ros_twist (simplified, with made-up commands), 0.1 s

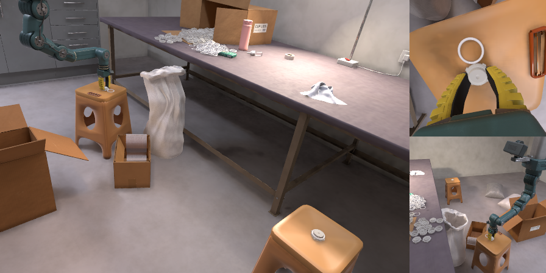R 382 90 461, 0 0 -100, -90 -43 0, 34. Base. Camera -421 -1740 1243, 61 61 -50, 75 -66 11

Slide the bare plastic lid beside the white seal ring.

twist: {linear: {x: 0.024, y: -0.057, z: 0.000}, angular: {x: 0.00, y: 0.00, z: 0.00}}
gripper: {position: 0.031}
cmd_vel: {linear: {x: 0.000, y: 0.000}, angular: {z: 0.00}}
